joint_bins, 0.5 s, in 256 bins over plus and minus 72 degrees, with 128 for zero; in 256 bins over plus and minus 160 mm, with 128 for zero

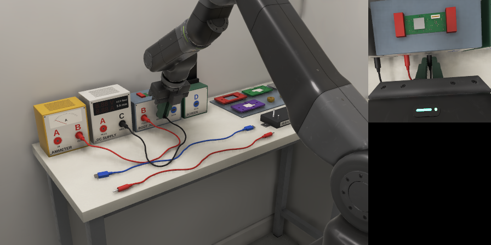R joints 0 60 60 1 35 -1, 789 -67 52, 42 0 -91, 1 -100 0, 11. Torso joints 456. Camera -175 514 535, 75 -51 -42, -57 -82 0

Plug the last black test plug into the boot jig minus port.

128 130 123 128 131 128 1 128
